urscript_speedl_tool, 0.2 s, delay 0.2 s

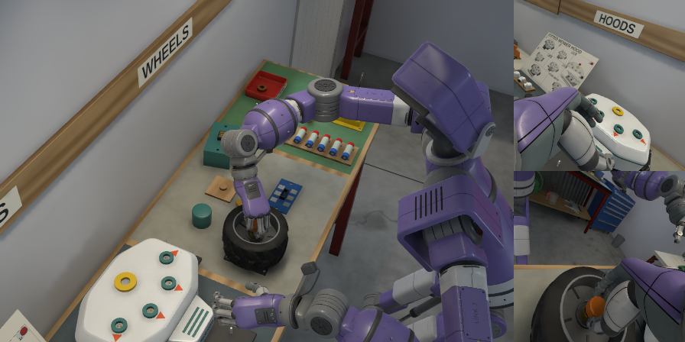R 81 1181 1002, 0 100 0, 39 0 -92, 29, tips 14 24 125, 24 67 125, 6 68 125, -10 40 66. L 29 1059 715, -37 57 73, 90 1 44, 53, tips 15 -13 124, 21 -81 125, 4 -81 125, -13 -81 122. Base. Camera 2149, 5 70 71, 100 -7 0

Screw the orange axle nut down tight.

speedl(in_tool([0.000, -0.001, 0.001, -0.01, -0.01, 0.32]), a=5) # right
rq_move(226) # right
set_thumb([0.006, 0.063, -0.023]) # right
set_index([-0.003, -0.029, -0.011]) # right
set_middle([-0.003, -0.029, -0.015]) # right
set_ring([0.000, -0.002, -0.014]) # right
speedl(in_tool([0.000, 0.000, 0.000, 0.00, 0.00, 0.00]), a=5) # left
rq_move(114) # left
set_thumb([0.000, 0.000, 0.000]) # left
set_index([0.000, 0.000, 0.000]) # left
set_middle([0.000, 0.000, 0.000]) # left
set_ring([0.000, 0.000, 0.000]) # left
set_base([0.000, 0.000, 0.00])
